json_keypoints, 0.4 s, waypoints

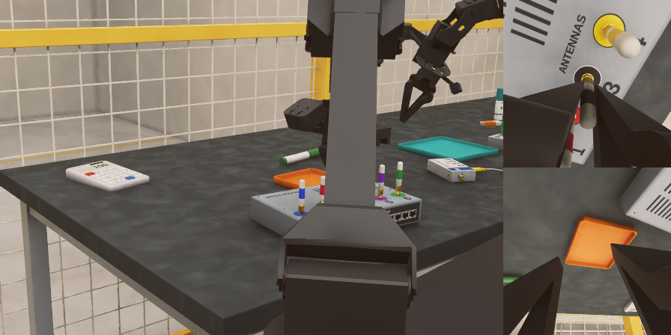R 442 -196 160, 42 17 -89, -46 89 -5, 36. L 397 37 78, -2 2 -100, -100 8 2, 8. Camera -217 846 376, 69 -68 -26, -70 -71 2
{"right": {"points": [391.5, -216.4, 266.4, 455.2, -220.7, 161.0, 429.7, -171.3, 158.4]}, "left": {"points": [399.1, 34.3, 198.2, 383.4, 37.7, 78.5, 410.9, 35.5, 78.0]}}

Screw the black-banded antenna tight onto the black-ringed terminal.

{"right": {"points": [391.4, -216.9, 266.4, 455.6, -220.6, 161.4, 429.5, -171.6, 158.4]}, "left": {"points": [399.7, 34.2, 198.1, 392.1, 44.1, 78.4, 404.0, 28.0, 78.0]}}
